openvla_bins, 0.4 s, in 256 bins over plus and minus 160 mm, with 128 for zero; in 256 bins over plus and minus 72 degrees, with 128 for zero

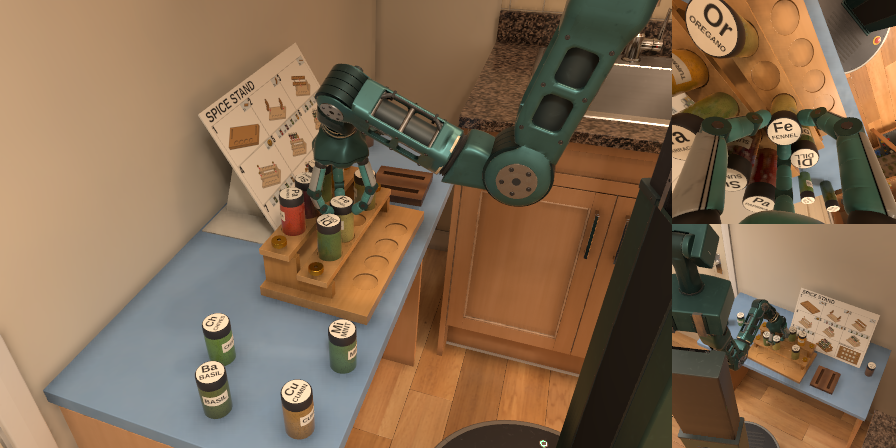R 10 -36 1003, 3 82 57, 11 57 -82, 36, tips 0 -26 152, 23 13 152, -23 14 152. Base. Camera 680, -3 -82 -57

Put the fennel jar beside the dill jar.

128 130 129 128 128 128 65 128 120 131 140 133 133 116 135 133 128 128 128
